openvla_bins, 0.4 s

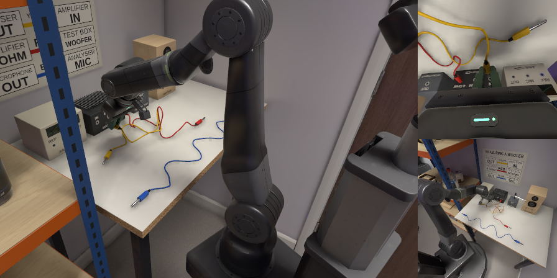R -305 -49 933, -46 56 68, -52 45 -73, 13. Camera 573, 7 -82 -56

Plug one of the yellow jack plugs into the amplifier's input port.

124 135 131 128 125 128 1
